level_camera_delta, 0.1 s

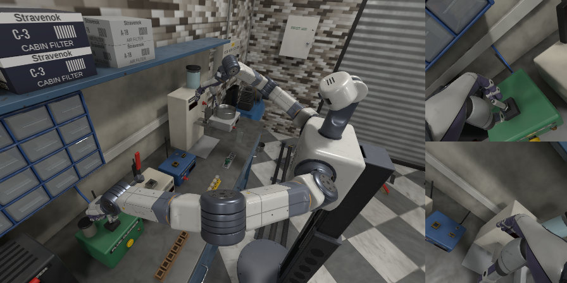R -4 408 943, 0 100 0, -91 0 41, 96, tips 15 -12 123, 21 106 124, 4 106 125, -13 107 122, -28 104 102. L -335 655 419, -4 100 2, 91 5 -41, 21, tips 15 -28 125, 24 -65 125, 7 -65 125, -10 -41 63, -22 -39 56. Camera 848, 4 57 82, 100 -7 0

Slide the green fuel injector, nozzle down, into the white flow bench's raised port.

L500490500500500500504t500502500i499498500m500498500r500500501l501502502
